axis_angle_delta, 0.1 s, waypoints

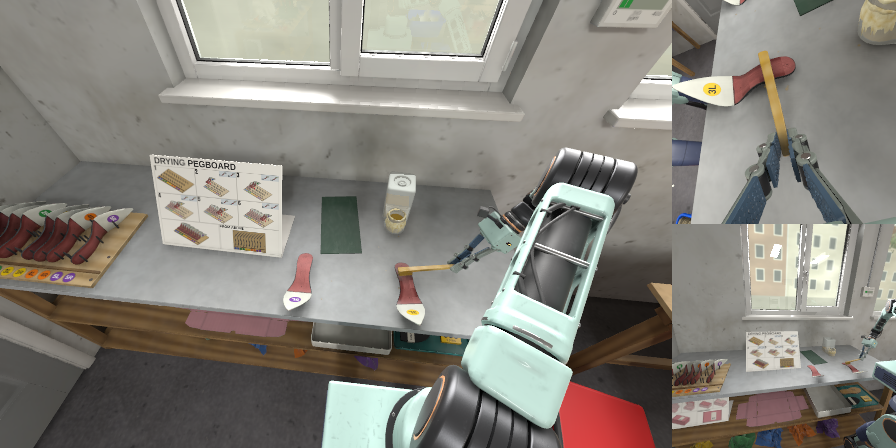R 490 -175 53, -22 55 -80, 98 13 -18, 12. Base. Head 6 49. Camera -4 143 762, 66 7 -75, 10 -99 0

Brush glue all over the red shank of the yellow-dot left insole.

position: 3.0 0.3 -0.9; rotation: 0.05 0.80 0.60 0.6; gripper: 0.9
base: 0.0 0.0 0.0
head: -0.2 -0.1
